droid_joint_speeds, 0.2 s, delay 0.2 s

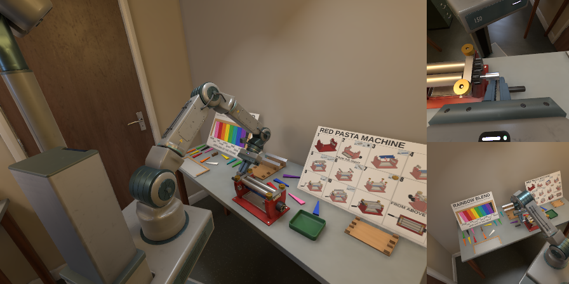R joints 8 52 -23 90 18 88 -9, 446 -149 859, -61 35 -71, 50 87 0, 7. Torso joints 491. Base. Camera -308 -415 1371, 82 42 -38, 41 -91 -13

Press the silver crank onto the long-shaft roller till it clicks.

[0.04, -0.01, -0.01, 0.02, -0.03, -0.01, -0.05, 1.00, 0.000, 0.000, 0.000, 0.00]
